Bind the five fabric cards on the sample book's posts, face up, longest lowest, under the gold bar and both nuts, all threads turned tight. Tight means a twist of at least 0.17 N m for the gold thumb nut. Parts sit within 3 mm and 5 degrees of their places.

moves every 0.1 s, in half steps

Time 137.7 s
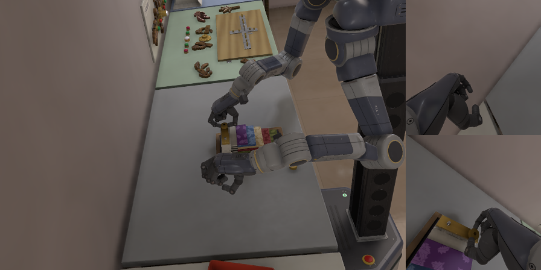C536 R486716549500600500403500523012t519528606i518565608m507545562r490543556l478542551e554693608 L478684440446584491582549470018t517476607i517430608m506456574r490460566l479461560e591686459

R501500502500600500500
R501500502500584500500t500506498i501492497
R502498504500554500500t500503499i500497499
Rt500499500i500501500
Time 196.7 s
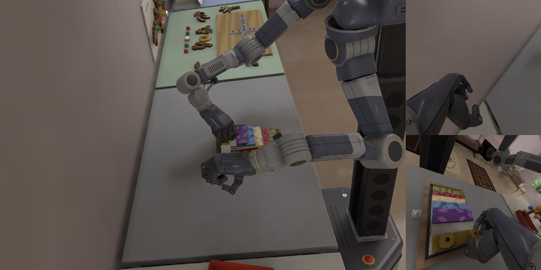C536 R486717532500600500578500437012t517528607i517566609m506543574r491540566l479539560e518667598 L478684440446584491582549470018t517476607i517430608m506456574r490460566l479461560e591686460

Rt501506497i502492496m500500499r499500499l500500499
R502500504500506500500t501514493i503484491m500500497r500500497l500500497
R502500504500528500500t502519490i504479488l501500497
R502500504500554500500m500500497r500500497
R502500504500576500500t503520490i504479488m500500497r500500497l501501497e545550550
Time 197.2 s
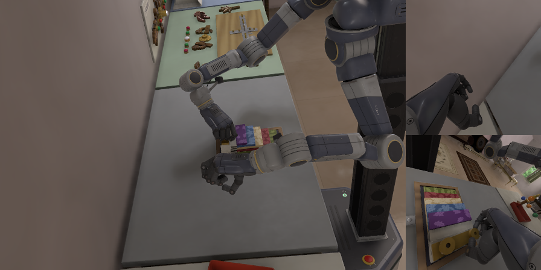C536 R486717532500600500563500422011t517529606i519565608m506543571r490540563l479539557e521672602 L478684440446584491582549470018t517476607i517430608m506456574r490460566l479461560e591686460

R502500504500588500500m500500497
R502500504500592500500m500500497r500500497l500500498
R502500504500594500500m500500497r500500497l500500498
R501500502500594500500
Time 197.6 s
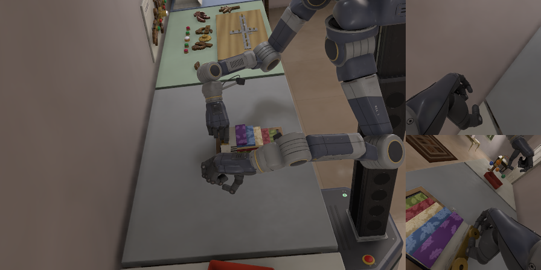C536 R486717532500600500510500400011t517529606i517566608m506543567r491540560l479540554e536684610 L478684440446584491582549470018t517476607i517430608m506456574r490460566l479461560e591686459

R501500502501594502500m500500497r499501498l500501498
R500500504501594502500
R500500504498592501500
R500500504498582501500m500501498r500501499l500501499
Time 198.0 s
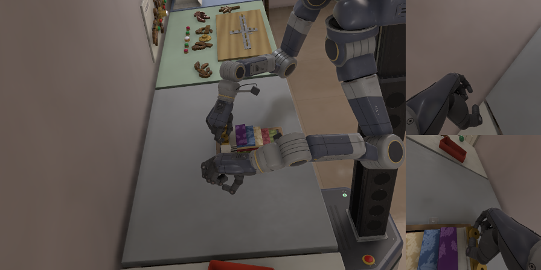C536 R486717532500600500437500423011t516529606i518566608m506543564r490541557l478541552e550691608 L478684440446584491582549470018t517476607i517430608m506456574r490460566l479461560e591686459

R500500504500572500500
R498500505500560500500
R499500507500550500500m500501500r500501499
R500500506502544499500
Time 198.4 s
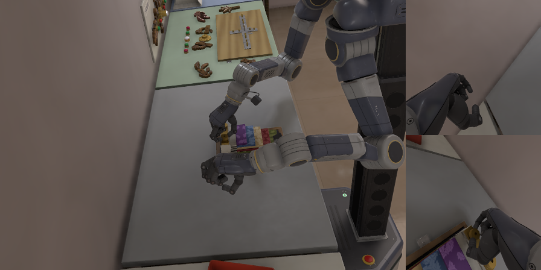C536 R486717532500600499411499455011t515529606i518565608m506545563r490541557l478542552e553693604 L478684440446584491582549470018t517476607i517430608m506456574r490460566l479461560e591686459

R500500506502540499500
R500500506502536499500
R500500506502530499500
R500502506500520500500t507521489r500501500
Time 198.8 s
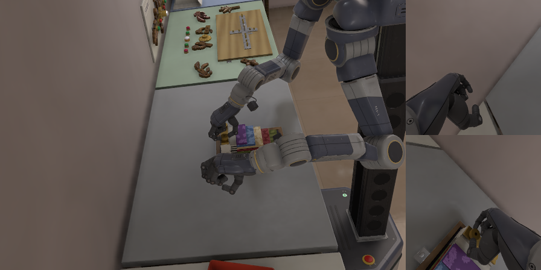C536 R486717532500600500402500482012t514529606i518565608m506545563r490542556l478542551e551692601 L478684440446584491582549470018t517476607i517430608m506456574r490460566l479461560e591686459

hold
hold
R500502506502512499500
R500502506502522499500
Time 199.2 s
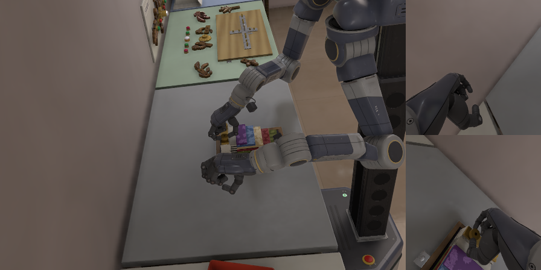C536 R486717532499600499401499488012t514529606i518565608m506545563r490543556l478542551e550692600 L478684440446584491582549470018t517476607i517430608m506456574r490460566l479461560e591686459

R500502506501528497500
R500500506501526497500
R501500508502516499500
R501502508500508500500
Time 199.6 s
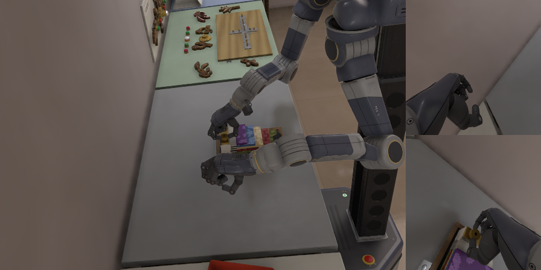C536 R486717532499600500400499504012t514529606i518565608m506545563r490543556l478542551e548691597 L478684440446584491582549470018t517476607i517430608m506456574r490460566l479461560e591686459

hold
hold
R500502506501514497500
R500502506501524497500
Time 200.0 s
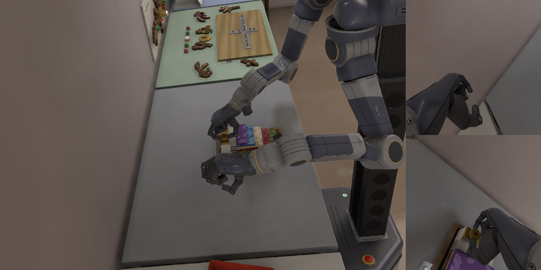C536 R486717532499600499400499505012t514529606i518565608m506545563r490543556l478542551e548691597 L478684440446584491582549470018t517476607i517430608m506456574r490460566l479461560e591686459

R502502506502528499500t508521489i503480489
R503502507502526499500
R502500506501518497500
R502500506t508522489i501479488
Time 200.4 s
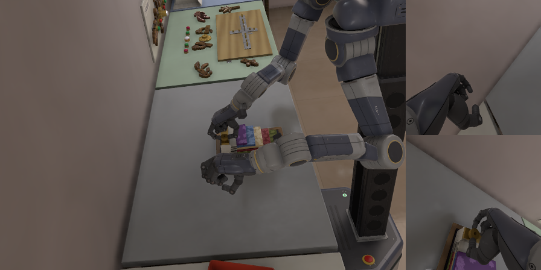C536 R486717532499600500403500524011t515529607i521565608m506545563r490543556l478542551e546690594 L478684440446584491582549470018t517476607i517430608m506456574r490460566l479461560e591686459

hold
hold
R502502506500508500500
R502502506500514500500
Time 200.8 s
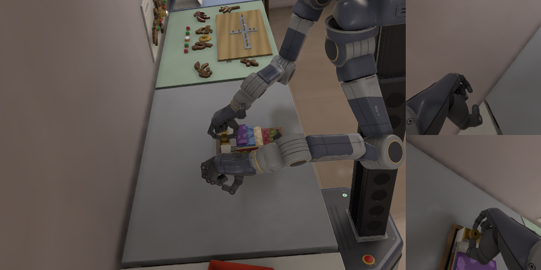C536 R486717532499600499403499525012t515529607i519565609m506545563r490543556l478542551e546689593 L478684440446584491582549470018t517476607i517430608m506456574r490460566l479461560e591686459

R503502507501516497500t509522488e486490493
R503502507501516497500
hold
hold
